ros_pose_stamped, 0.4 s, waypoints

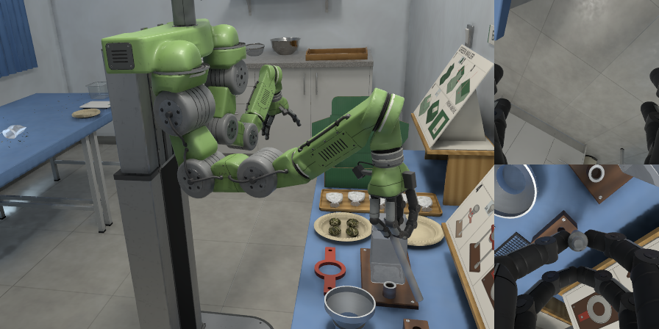R 573 -354 218, 18 -6 -98, 62 78 7, 9, tips 18 -11 145, 18 13 146, -18 5 143, -18 -5 143. L 192 612 134, 9 33 -94, -84 -49 -25, 126, tips 18 74 147, 18 -74 147, -18 -74 147, -18 74 147. Base. Camera 469 -1221 706, -21 91 -37, 98 21 -5
right_pose: {position: {x: 0.5727, y: -0.3538, z: 0.2175}, orientation: {x: 0.333, y: 0.938, z: 0.003, w: 0.093}}
right_gripper: {position: 0.0085}
right_thumb: {thumb_x: 0.0185, thumb_y: -0.0111, thumb_z: 0.1454}
right_index: {index_x: 0.0184, index_y: 0.0134, index_z: 0.1460}
right_middle: {middle_x: -0.0184, middle_y: 0.0046, middle_z: 0.1427}
right_ring: {ring_x: -0.0184, ring_y: -0.0046, ring_z: 0.1427}
left_pose: {position: {x: 0.1917, y: 0.6124, z: 0.1339}, orientation: {x: -0.861, y: 0.478, z: 0.040, w: 0.169}}
left_gripper: {position: 0.1261}
left_thumb: {thumb_x: 0.0184, thumb_y: 0.0740, thumb_z: 0.1466}
left_index: {index_x: 0.0184, index_y: -0.0741, index_z: 0.1465}
left_middle: {middle_x: -0.0184, middle_y: -0.0741, middle_z: 0.1465}
left_ring: {ring_x: -0.0184, ring_y: 0.0741, ring_z: 0.1465}
base: {forward: 0.0000, left: 0.0000, turn_left: 0.000}

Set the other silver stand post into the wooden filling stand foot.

right_pose: {position: {x: 0.5672, y: -0.3328, z: 0.2172}, orientation: {x: 0.615, y: 0.786, z: 0.063, w: 0.019}}
right_gripper: {position: 0.0000}
right_thumb: {thumb_x: 0.0184, thumb_y: 0.0200, thumb_z: 0.1252}
right_index: {index_x: 0.0184, index_y: -0.0326, index_z: 0.1110}
right_middle: {middle_x: -0.0184, middle_y: -0.0308, middle_z: 0.1153}
right_ring: {ring_x: -0.0184, ring_y: 0.0308, ring_z: 0.1154}
left_pose: {position: {x: 0.1918, y: 0.6122, z: 0.1341}, orientation: {x: -0.861, y: 0.478, z: 0.041, w: 0.166}}
base: {forward: 0.0004, left: 0.0006, turn_left: 0.000}
